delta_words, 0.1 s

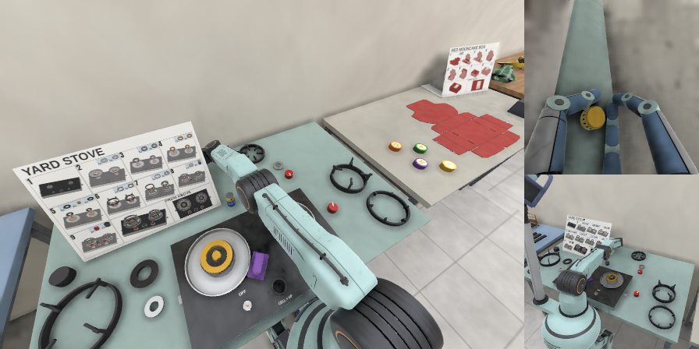R -419 664 606, -90 44 2, -7 -19 98, 14, tips 0 -26 147, 9 5 147, -6 5 146. Base. Head -28 49. Camera 684, 0 76 65, 100 0 0

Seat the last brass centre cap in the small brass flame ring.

R down 1 open 1m496499501 B500500500
